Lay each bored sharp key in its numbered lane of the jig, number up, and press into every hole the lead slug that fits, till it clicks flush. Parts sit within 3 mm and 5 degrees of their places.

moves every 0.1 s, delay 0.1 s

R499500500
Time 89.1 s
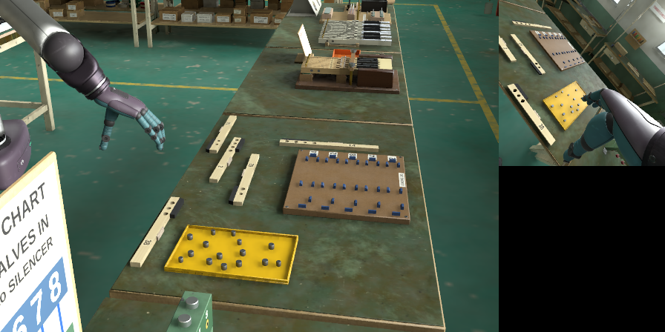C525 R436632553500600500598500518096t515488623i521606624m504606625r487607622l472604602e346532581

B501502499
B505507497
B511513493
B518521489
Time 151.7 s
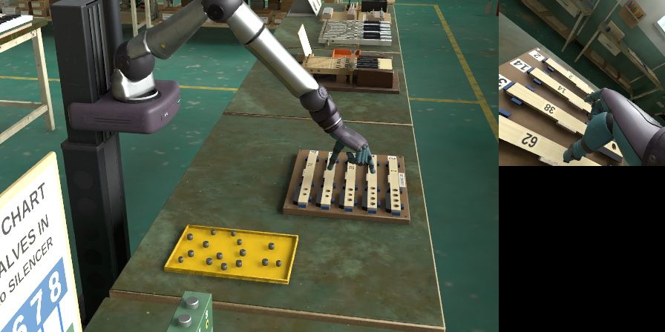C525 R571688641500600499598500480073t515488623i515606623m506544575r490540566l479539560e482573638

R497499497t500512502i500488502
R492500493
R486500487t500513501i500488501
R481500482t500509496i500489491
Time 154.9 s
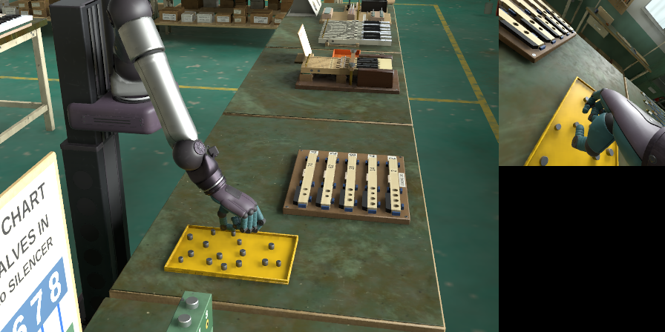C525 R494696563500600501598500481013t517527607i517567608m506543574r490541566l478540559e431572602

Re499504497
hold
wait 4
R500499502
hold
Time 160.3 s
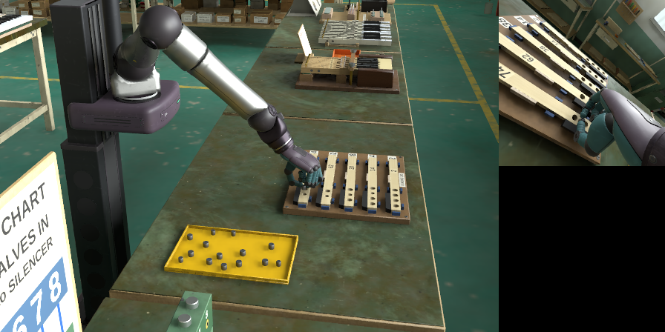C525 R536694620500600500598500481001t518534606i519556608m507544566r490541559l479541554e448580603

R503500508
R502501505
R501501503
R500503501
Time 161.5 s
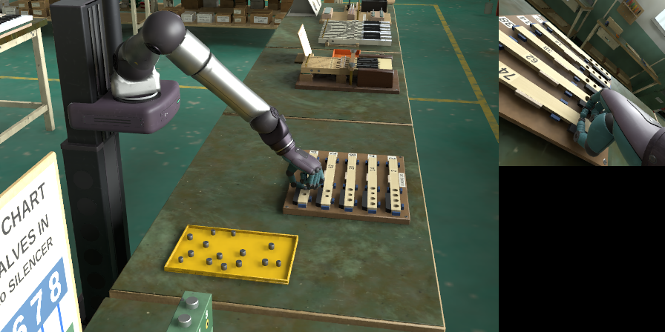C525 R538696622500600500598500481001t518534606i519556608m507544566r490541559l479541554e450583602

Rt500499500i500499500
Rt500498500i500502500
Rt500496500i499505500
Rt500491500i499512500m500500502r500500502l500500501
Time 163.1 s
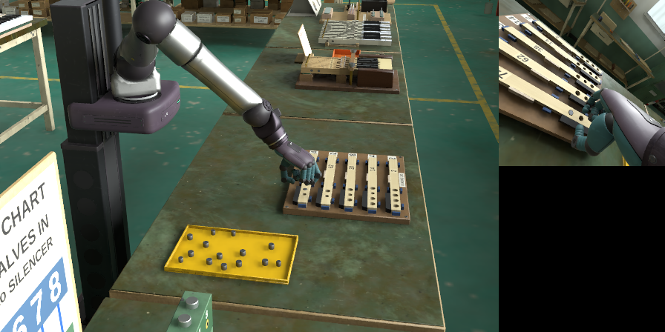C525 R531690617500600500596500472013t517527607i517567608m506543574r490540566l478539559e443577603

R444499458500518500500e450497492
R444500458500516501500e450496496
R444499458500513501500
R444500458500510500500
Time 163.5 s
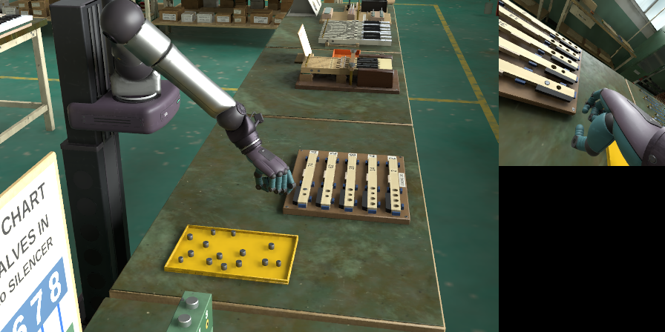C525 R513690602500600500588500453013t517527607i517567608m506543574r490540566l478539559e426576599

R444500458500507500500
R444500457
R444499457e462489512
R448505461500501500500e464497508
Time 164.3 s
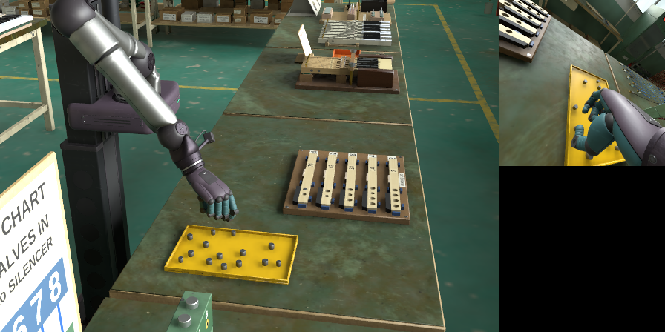C525 R479694575500600500583500444013t517527607i517567608m506543574r490540566l478539559e399575602

Re495515493
hold
R500500501
hold
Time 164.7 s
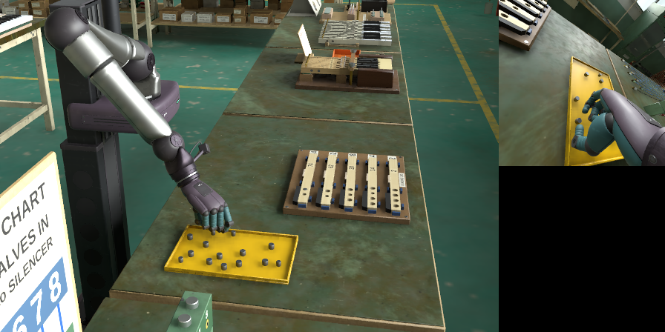C525 R477699574500600500583500444013t517527607i517567608m506543574r490540566l478539559e396581599

hold
R500504501t500505500i500495500
R500508501
R500508501i501495500
Ri501495500
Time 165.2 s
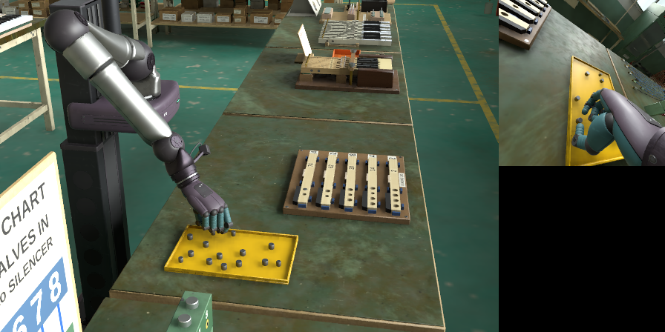C525 R477700574500600500583500444008t517530607i518564608m507543574r490540566l478539559e396582599

Rt500501500i501495500
Rt500502500i500495500
Rt500503500i500495500
Rt500504500i500495500
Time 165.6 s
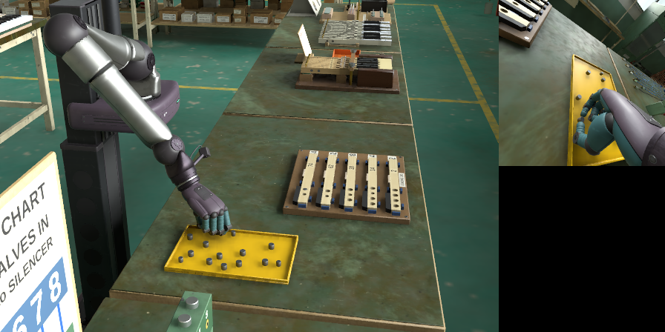C525 R477702574500600500583500444002t517533607i518557608m507543574r490540566l478539559e395584598

Rt500500499i500499499
Rt501502497i501497497m500500499r500500499l501501499
R500500501t501505496i501495496m500500497r500500497l501501497
hold
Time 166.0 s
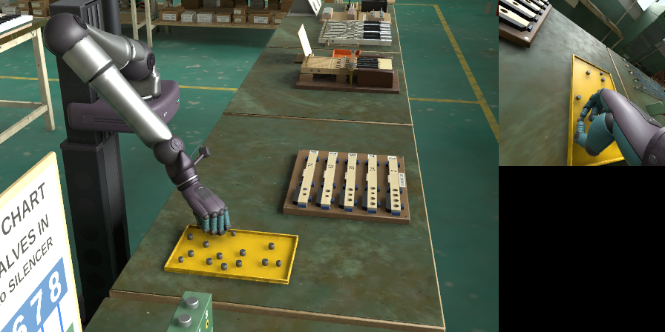C525 R477701574500600500583500444002t517533607i519556608m507543574r490540565l479539559e395584598

Rt500506498i501494497m500500497r500500497l501500497
R500498501m500500497r500500497
R500489501m500500497l500500498
R502479502m500500497r500500497l500500498
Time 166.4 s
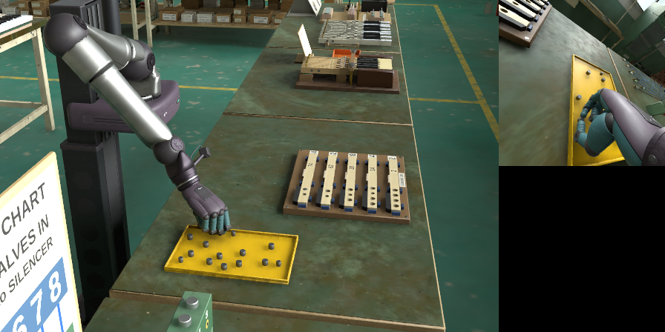C525 R477701574500600500583500444000t517535606i519556608m507544569r490540561l479539555e395583598

R513469509500499500500
R526466518500497500500m500500497r500501497l500501498
R542474529500495500500e536475508
R552485535500494500500m500500497r500501498l500501498e540490500
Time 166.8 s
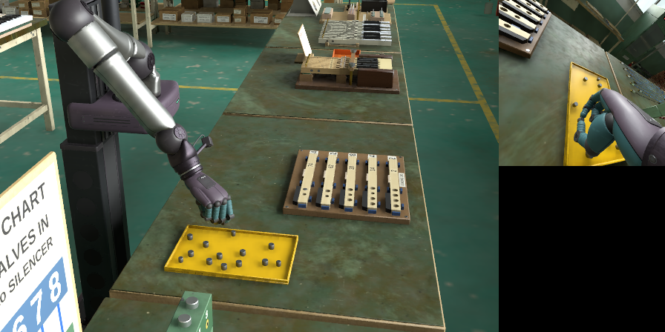C525 R481693576500600500583500444000t517535606i519556608m507544566r490540559l479540553e400574602

R558495539500493500500e543502494
R560499540500493500500e547506493
R561499541500493500500m500501499r500501499l500501499e550507495
R561499541500493500500e553507498
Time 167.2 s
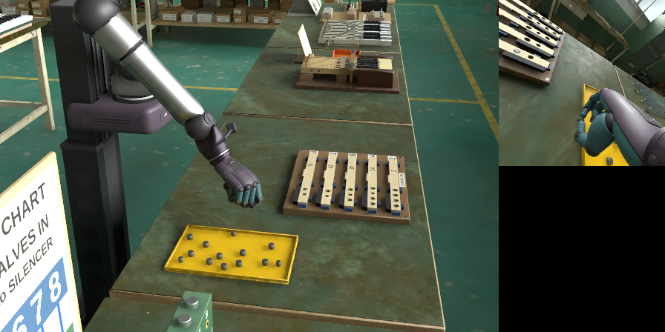C525 R499690588500600500587500451000t517535606i519556608m507544564r490541557l478541551e415572601

R561499541499493500500e554507501
R560500540499493500500r499502499e555507504
R557501539500494500500e552509506
R552502535500494500500
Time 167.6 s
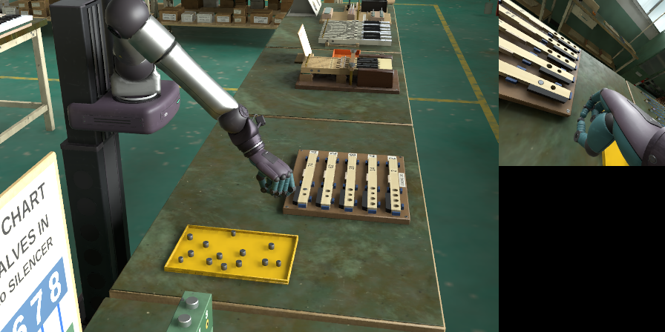C525 R519690602500600500591500458001t517535606i519556608m507544563r490542556l478542551e433574601

R538507526
R523512516
R509511508500499499500
hold
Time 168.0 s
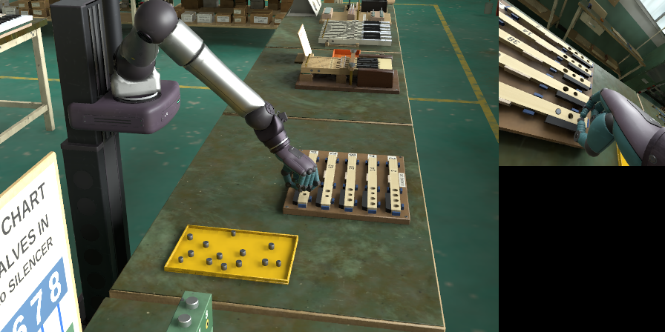C525 R534692612499600500593501463001t517535606i519556608m507545563r489543555l478542550e447578603

R500501501
hold
hold
R501499503
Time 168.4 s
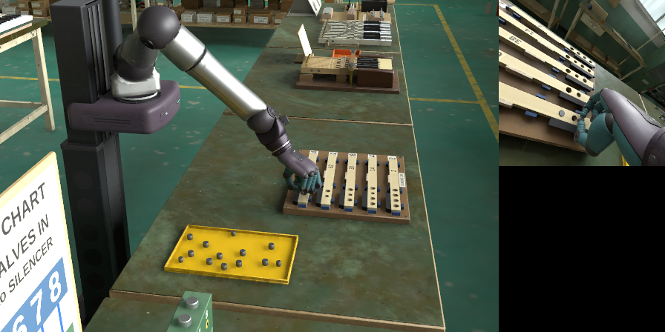C525 R535694612500600500593500463001t517535606i519556608m507545563r489543555l478542550e447580602

R503499506
R504499508
R503500508
R501501505
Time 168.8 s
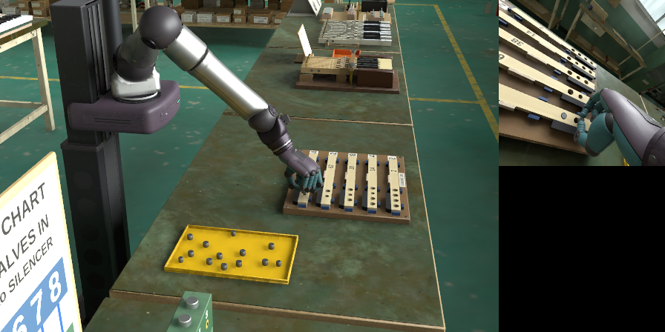C525 R536694614500600500593500463001t517535606i519556608m507545563r489543555l478542550e449580603

R500502503
R499503501
R499504501
R499504500
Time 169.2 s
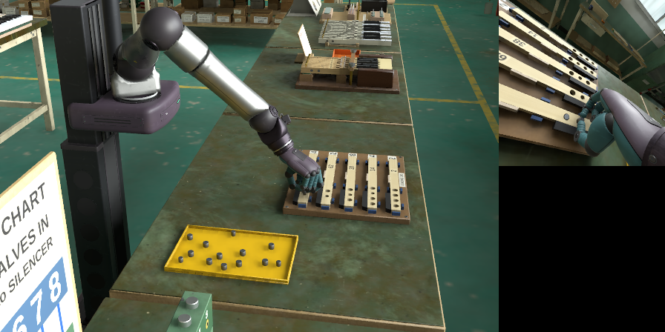C525 R536695615500600500593500463001t517535606i519556608m507545563r489543555l478542550e449581603

R499504500
hold
hold
hold
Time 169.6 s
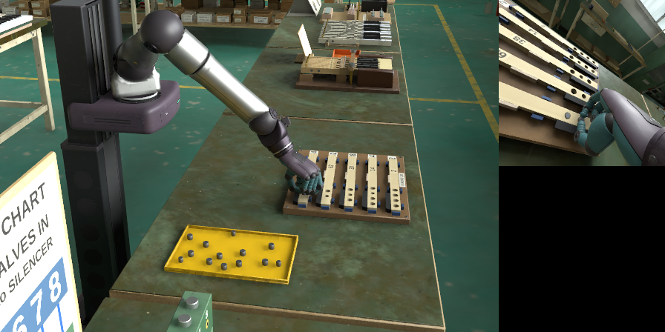C525 R536696615500600500593500463001t517535606i519556608m507545563r489543555l478542550e449583602

hold
Rt501503499i501497498
Rt500501500i500499500
Rt500498500i500502500
Rt500496500i499504500
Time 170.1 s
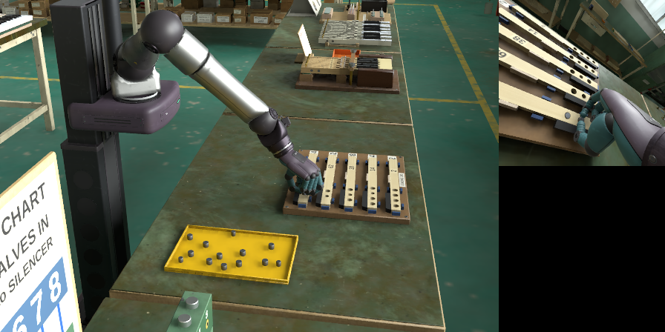C525 R536696615500600500593500463002t517534607i519557608m507545563r489543555l478542550e449583602

Rt499490499i498513499m500499503r500499502l500499501
Rt499491500m500500506r501496504l501498505
Rt500495500i499507500m500498507r500499505l501499504
Rm500500506r500499503l501498504
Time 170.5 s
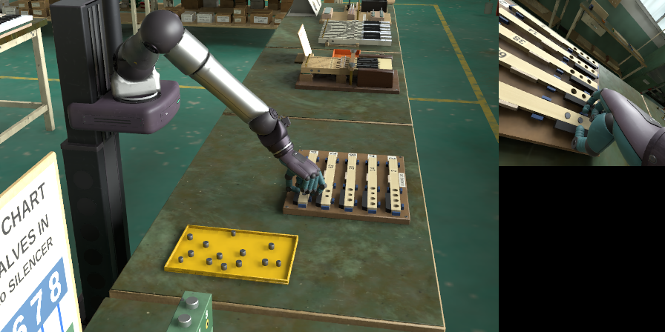C525 R536696615500600500593500463017t517525606i517568607m507544567r490541558l478540553e449583602

Rt500501500m499500505r500501504l500499504
Rt500501500r500500504l500499504
R499494500m500500502
R498486498m500500501r500500502l501500502e496488505
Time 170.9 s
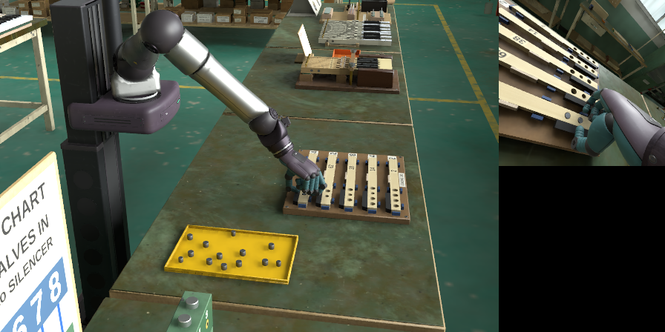C525 R536696615500600500593500463016t517525606i517569608m506543573r490541564l478539558e449583602

R494481489500499500500m500500501r500500502e491481507
R487482473500497500500e485478506
R481487457500496500500r500499501e483478506
R476493446500495500500e488478509
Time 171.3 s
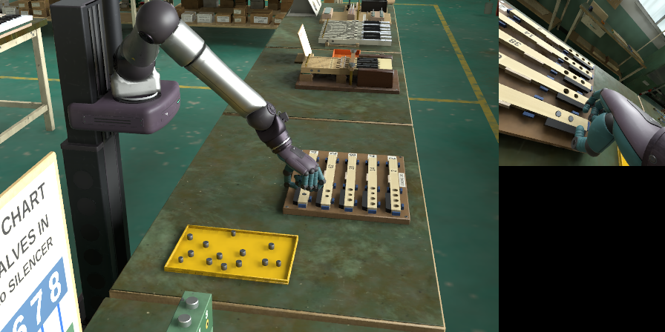C525 R534691610500600500594500465016t517525606i517569608m506543574r490541566l479539560e447577604

R474498442500495500500
R474499441500494500500
R474498441500494500500e530480529
R475496441499494500500e525490520
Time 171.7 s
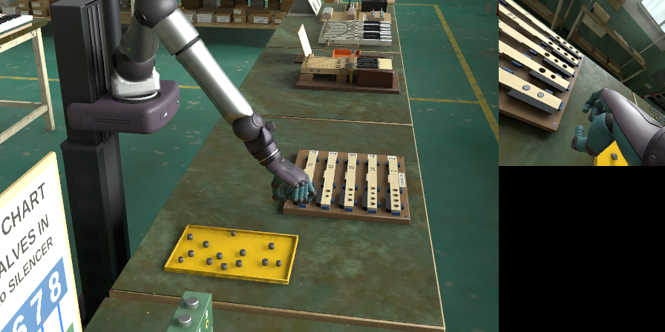C525 R526691590500600500596501471016t517525606i517569608m506543574r490540566l479539560e446570609

R473497440500495500500e512503504
R471499440500495500500e505512493
R474505444500495500500e501519486
R478515453500495500500e499526480
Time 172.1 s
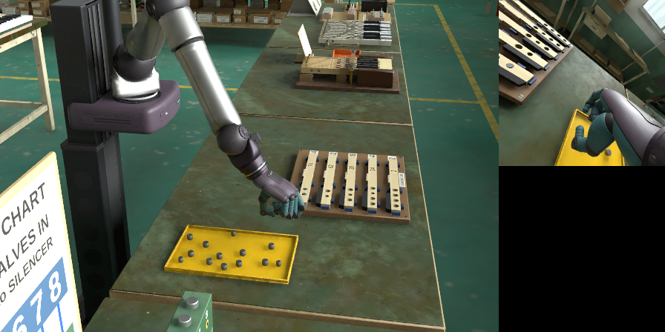C525 R518690569500600500597500477016t517525606i517569608m506543574r490540566l479539560e452568613

R484524467e499529479
R490526481500498500500
R496521493
hold
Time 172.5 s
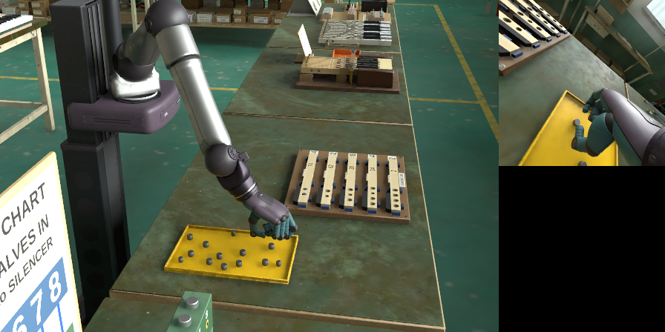C525 R513698558500600501598500481016t517525606i517569608m506543574r490540566l479539560e452578606

hold
hold
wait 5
R500503502t501505500i501495500
R500507502
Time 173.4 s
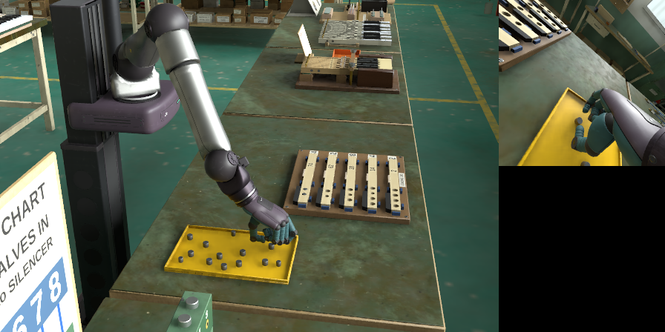C525 R513699558500600500598500481015t517526606i517568608m506543574r490540566l479539560e452579605

R500508501i500495500
Rt500502500i500495500
R499501501i501495500
Rt500502500i501495500
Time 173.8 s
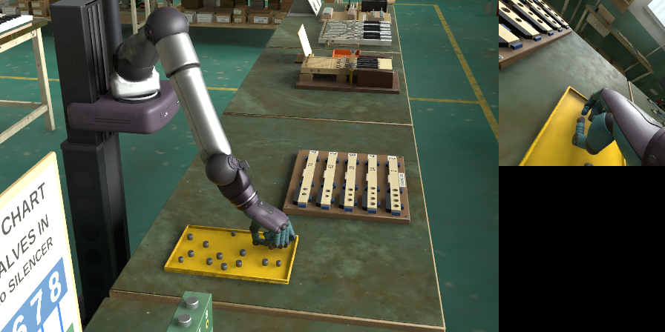C525 R513701558500600500598500481007t518531606i518562608m506543574r490540566l479539560e452581604

Rt500503500i501495500
Rt500504500i500495500
Rt499500500i500499499
Rt500501499i500498498m500500499r500500499l500500499
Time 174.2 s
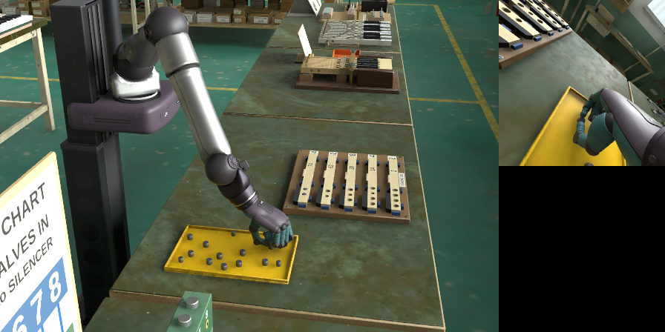C525 R513701558500600500598500481003t518533607i518558609m506543574r490540566l479539560e452581604

Rt501504498i501496497m500500497r500500497l500500498
Rt501506497i501494497l501500497
Rm500500497r500500497
R499497501t500506497i501493497m500500497r500500497l501501497
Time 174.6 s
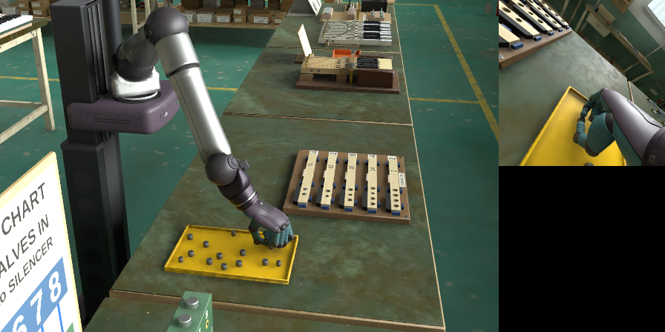C525 R513701558500600500598500481002t518533606i519558608m506543571r490540563l479539557e452581604

R499489501t500505498i501494497m500500497r500500497
R501478503t500503499i501496498m500500497r500500497l500500498
R508468513t500502499m500500497r500501498l500500498
R517465527m500501498l500501499
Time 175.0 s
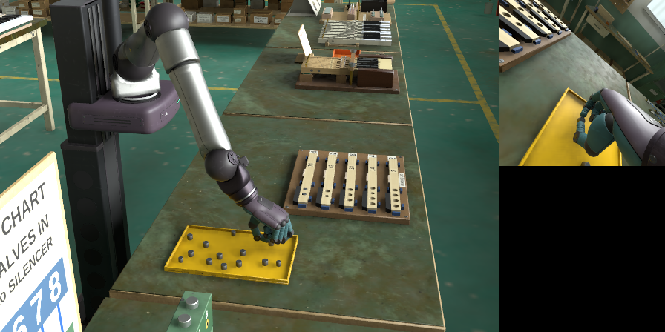C525 R513698559500600500598500481002t518533607i519558608m506543568r490540560l479539554e452579605

R527474543
R535485554
R538495559e517487521
R539498561e518491519
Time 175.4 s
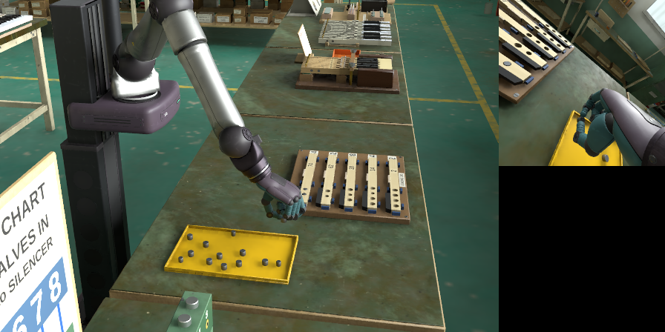C525 R522690572500600500598500481003t518533607i519558608m506544566r490541559l479541554e454570612

R539499562e518494518
R539499562r500501500e518496516
R539499562t500503498e519498516
R539499561r499501499l500500499e521500517
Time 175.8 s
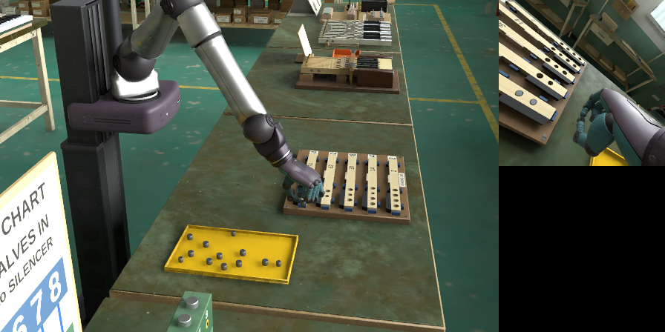C525 R536690593500600500598500481003t518533607i519558608m506544566r490541559l479541554e460568619

R538501559i500495498m500500499e521503516
R534503554e521507513
R525508540e513513500
R515512524e505517489
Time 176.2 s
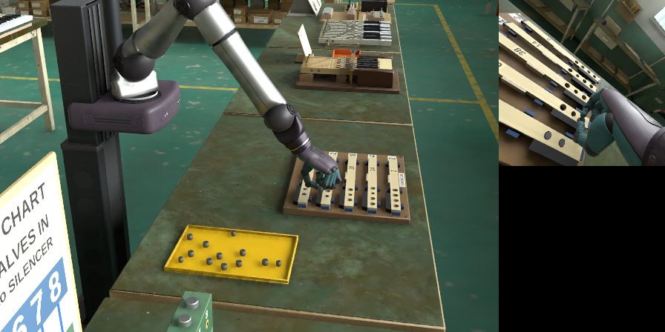C525 R548690612500600500598500481003t518533606i518558608m506544565r490542558l478541553e467568624

R506511510e500516486
Re499509491
hold
hold
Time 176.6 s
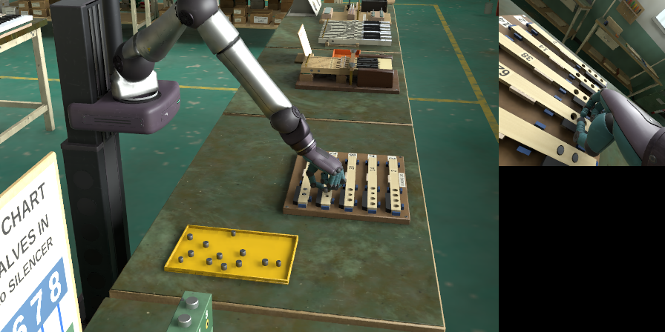C525 R551694616500600500598500481003t518533606i518558608m506544565r490542558l478541553e468573621

hold
hold
hold
R498500500
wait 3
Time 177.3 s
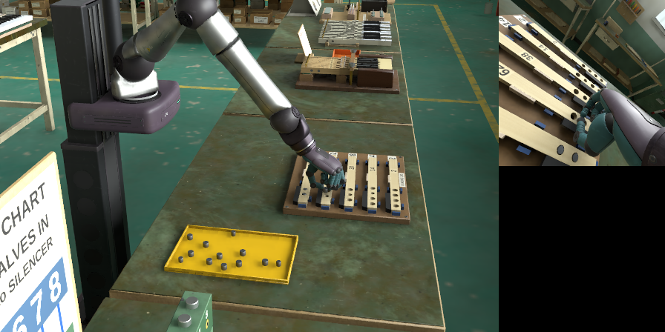C525 R551694616500600500598500481003t518533606i518558608m506544565r490542558l478541553e468573620

R502500504
R504500508
R505500510
R504500510
hold
